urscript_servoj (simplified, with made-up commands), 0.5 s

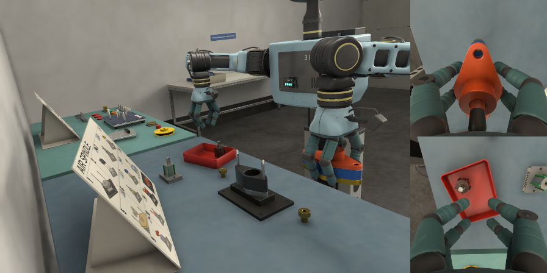R joints 102 69 -95 129 96 -92 67, 379 -235 1019, 2 -1 -100, 99 -13 2, 26, tips 19 -21 131, 19 21 131, -19 21 131, -19 -21 132. L joints 92 59 -83 89 -89 98 23, 511 328 1031, 0 0 -100, 99 -13 0, 42, tips 19 28 130, 19 -30 131, -19 -30 131, -19 29 131. Torso joints 711. Base. Camera 1025 597 1297, -58 -76 -30, -77 63 -11
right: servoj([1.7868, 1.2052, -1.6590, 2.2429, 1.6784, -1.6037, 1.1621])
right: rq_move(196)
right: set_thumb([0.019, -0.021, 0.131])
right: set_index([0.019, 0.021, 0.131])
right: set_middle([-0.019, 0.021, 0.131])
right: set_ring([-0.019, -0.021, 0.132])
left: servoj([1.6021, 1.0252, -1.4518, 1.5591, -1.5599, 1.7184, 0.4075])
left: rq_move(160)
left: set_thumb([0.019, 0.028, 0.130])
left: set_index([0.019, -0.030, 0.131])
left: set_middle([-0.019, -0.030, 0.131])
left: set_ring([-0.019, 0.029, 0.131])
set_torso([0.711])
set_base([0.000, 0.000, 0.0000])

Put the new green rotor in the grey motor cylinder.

right: servoj([1.7725, 0.8905, -1.6955, 1.6297, 1.6898, -1.5917, 0.8589])
right: rq_move(195)
right: set_thumb([0.019, -0.022, 0.131])
left: servoj([1.6065, 1.0269, -1.4490, 1.5620, -1.5565, 1.7242, 0.4091])
left: rq_move(194)
left: set_thumb([0.019, 0.005, 0.123])
left: set_index([0.021, 0.009, 0.114])
left: set_middle([-0.017, 0.009, 0.112])
left: set_ring([-0.017, -0.009, 0.114])
set_base([0.000, 0.000, -0.0001])
